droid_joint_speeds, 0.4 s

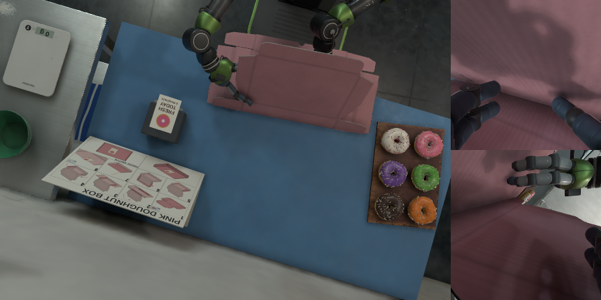R joints 18 3 83 58 -71 -145, 522 -133 112, 4 99 -15, -76 13 64, 121, tips 0 -69 148, 12 69 148, -12 69 148. L joints -42 -11 96 -50 -66 -27, 480 -4 27, 70 -40 -59, 30 92 -26, 52, tips 0 36 145, 12 -34 146, -12 -34 146. Torso joints 679. Base. Camera 793 -157 1377, -3 -1 -100, -28 96 0

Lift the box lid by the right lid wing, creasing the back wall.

[-0.11, 0.28, -0.18, -0.34, -0.23, 0.59, 0.11, 0.000, 0.013, 0.002, 0.000, -0.009, 0.002, 0.000, -0.009, 0.002, 0.01, 0.15, 0.10, 0.45, -0.53, -0.31, 0.48, 0.000, 0.000, 0.000, 0.000, 0.000, 0.000, 0.000, 0.000, 0.000, 0.000, 0.000, 0.000, 0.000]
